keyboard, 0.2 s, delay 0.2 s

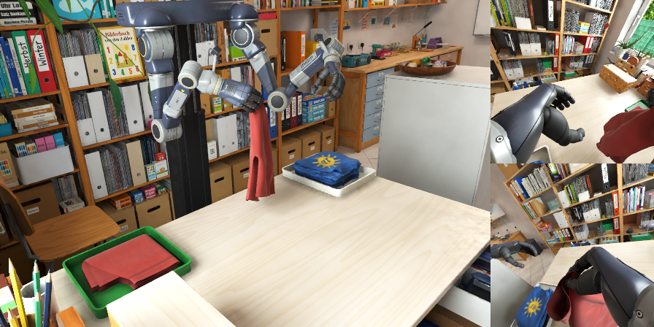R 32 284 1234, 64 53 56, 66 0 -75, 0, tips 14 39 125, 20 53 126, 6 52 128, -13 47 122, -28 49 110. L 254 294 1335, -61 71 -36, -52 -1 86, 55, tips 15 -12 124, 21 -82 126, 4 -82 125, -12 -82 122, -27 -84 109. Base. Camera 717, -2 38 92, 100 5 0

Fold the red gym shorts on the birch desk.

-
